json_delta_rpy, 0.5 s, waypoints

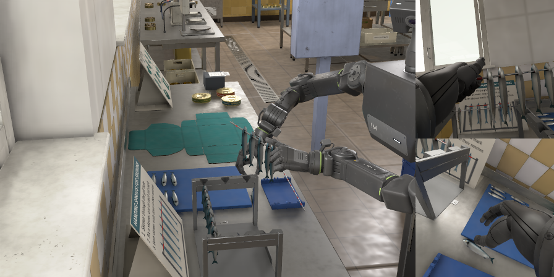R 453 -245 111, 0 30 -95, 97 -24 -8, 29, tips 12 19 104, 20 60 105, 6 60 105, -9 33 56, -18 33 50. L 511 24 279, 59 -64 -49, -73 -16 -67, 0, tips 45 -84 65, 19 -39 47, 4 -37 45, -10 -35 39, -24 -37 42. Base. Camera 1015 1214 890, -25 -89 -39, -96 28 -2

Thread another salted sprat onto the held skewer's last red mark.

{"right": {"position": {"x": -17.8, "y": 0.1, "z": -57.8}, "rotation": {"roll": -17.1, "pitch": 0.0, "yaw": -4.9}, "thumb": {"thumb_x": 0.0, "thumb_y": 0.1, "thumb_z": 0.0}, "index": {"index_x": 0.0, "index_y": 0.1, "index_z": 0.0}, "ring": {"ring_x": 0.0, "ring_y": 0.0, "ring_z": 0.2}, "little": {"little_x": 0.8, "little_y": -0.1, "little_z": -0.6}}, "left": {"position": {"x": 0.1, "y": 0.5, "z": 0.1}, "rotation": {"roll": -0.1, "pitch": 0.0, "yaw": 0.0}, "thumb": {"thumb_x": 0.3, "thumb_y": 0.2, "thumb_z": 0.2}, "index": {"index_x": 0.2, "index_y": -1.8, "index_z": -0.9}, "middle": {"middle_x": 0.0, "middle_y": -0.9, "middle_z": -0.5}, "ring": {"ring_x": -0.1, "ring_y": -1.2, "ring_z": -0.7}, "little": {"little_x": 0.0, "little_y": -0.2, "little_z": -0.2}}, "base": {"forward": 0.0, "left": -0.1, "turn_left": 0.0}}
